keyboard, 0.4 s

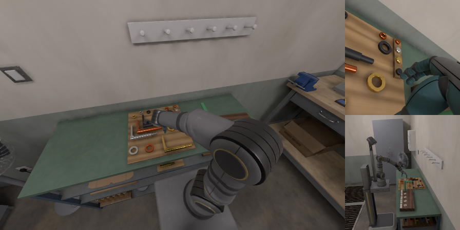R -28 530 407, 1 100 0, 31 -1 95, 73, tips 12 -3 104, 18 82 106, 3 82 105. Base. Camera 688, 0 73 68, 100 0 0

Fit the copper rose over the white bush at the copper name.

> a71 f44 s40 q4
